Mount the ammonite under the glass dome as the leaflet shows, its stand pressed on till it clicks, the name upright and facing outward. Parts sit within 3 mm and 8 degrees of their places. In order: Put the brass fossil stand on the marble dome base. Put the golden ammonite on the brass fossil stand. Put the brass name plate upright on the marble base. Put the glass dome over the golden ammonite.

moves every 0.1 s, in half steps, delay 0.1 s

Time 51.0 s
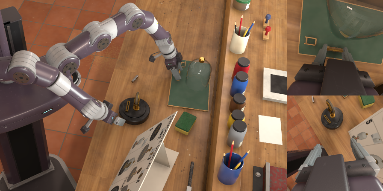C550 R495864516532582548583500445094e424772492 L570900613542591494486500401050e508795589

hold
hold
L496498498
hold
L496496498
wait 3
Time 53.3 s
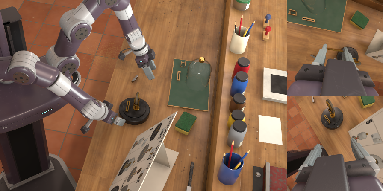C550 R495864516532582548583500445094e424772492 L532864576541590489487494401050e481749566

L424464429494502503500
L423482427
L424506429494500503500
L437544442
L453576456
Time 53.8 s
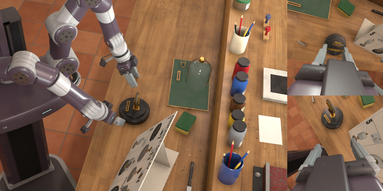C550 R495864516532582548583500445094e424772492 L514863559541590486487491401050e469745556

L471592475
Re500498500 L485592490e546578520
L493578498500500500500
L496564501
L497540500
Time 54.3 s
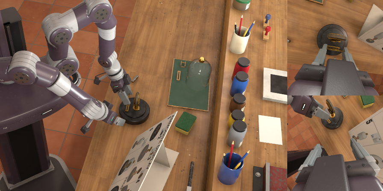C550 R495864516532582548583500445094e424772492 L510885556540590485486490402050e479764560

L496524498
L497510500
hold
hold
hold
hold
